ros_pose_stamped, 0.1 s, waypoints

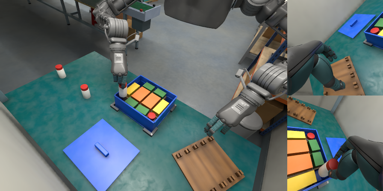R 531 -115 170, 0 0 -100, 81 59 0, 18, tips 15 23 124, 15 68 126, 7 45 63, -11 43 56. L 535 296 178, 0 0 -100, -90 44 0, 70, tips 15 -4 124, 24 -89 126, 7 -89 126, -10 -40 66. Base. Camera 922 167 630, -61 -27 -74, -48 87 8
right_pose: {position: {x: 0.5306, y: -0.1148, z: 0.1704}, orientation: {x: 0.455, y: 0.891, z: 0.000, w: 0.002}}
right_gripper: {position: 0.0180}
right_thumb: {thumb_x: 0.0150, thumb_y: 0.0235, thumb_z: 0.1242}
right_index: {index_x: 0.0152, index_y: 0.0682, index_z: 0.1256}
right_middle: {middle_x: 0.0068, middle_y: 0.0447, middle_z: 0.0629}
right_ring: {ring_x: -0.0108, ring_y: 0.0427, ring_z: 0.0558}
left_pose: {position: {x: 0.5354, y: 0.2962, z: 0.1782}, orientation: {x: -0.529, y: 0.849, z: 0.001, w: 0.003}}
left_gripper: {position: 0.0695}
left_thumb: {thumb_x: 0.0151, thumb_y: -0.0043, thumb_z: 0.1244}
left_index: {index_x: 0.0237, index_y: -0.0887, index_z: 0.1256}
left_middle: {middle_x: 0.0068, middle_y: -0.0889, middle_z: 0.1259}
left_ring: {ring_x: -0.0098, ring_y: -0.0404, ring_z: 0.0661}
base: {forward: 0.0000, left: 0.0000, turn_left: 0.000}

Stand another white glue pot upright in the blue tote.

right_pose: {position: {x: 0.5303, y: -0.1160, z: 0.1128}, orientation: {x: 0.455, y: 0.891, z: 0.000, w: 0.002}}
right_gripper: {position: 0.0036}
right_thumb: {thumb_x: 0.0170, thumb_y: 0.0355, thumb_z: 0.1222}
right_index: {index_x: 0.0169, index_y: 0.0555, index_z: 0.1226}
right_ring: {ring_x: -0.0103, ring_y: 0.0423, ring_z: 0.0561}
left_pose: {position: {x: 0.5357, y: 0.2965, z: 0.1785}, orientation: {x: -0.529, y: 0.849, z: 0.001, w: 0.003}}
left_thumb: {thumb_x: 0.0152, thumb_y: -0.0044, thumb_z: 0.1244}
left_index: {index_x: 0.0236, index_y: -0.0889, index_z: 0.1256}
left_middle: {middle_x: 0.0068, middle_y: -0.0891, middle_z: 0.1259}
left_ring: {ring_x: -0.0098, ring_y: -0.0404, ring_z: 0.0662}
base: {forward: 0.0004, left: -0.0001, turn_left: 0.001}
